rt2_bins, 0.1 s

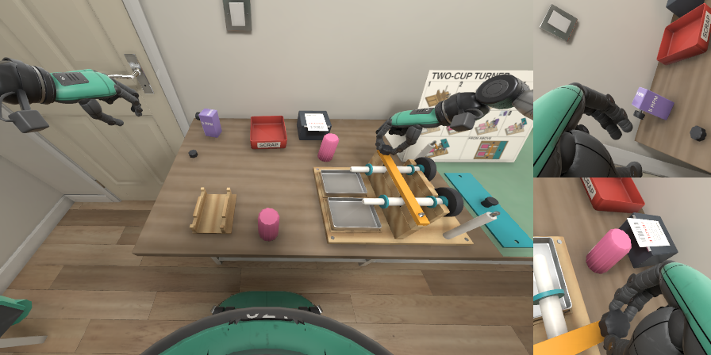R 519 -359 137, 0 -1 -100, 74 68 -1, 22, tips 15 28 124, 25 66 125, 5 65 125, -9 41 57, -21 40 52. L 519 350 242, 41 7 -91, -68 69 -25, 32, tips 15 -23 124, 23 -70 125, 6 -70 125, -10 -40 66, -22 -39 59. Base. Head 0 46. Camera 123 1 494, 62 0 -78, 0 -100 0

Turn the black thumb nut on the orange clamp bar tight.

0 128 128 128 129 127 94 236 128 128 128 127 127 128 128 128 128 127 129 128 128 128 128 128 128 128 128 128 128 170 128 128 128 128 128 128 128 128 128 128 128 128 128 128 128 128 128 128 128 128
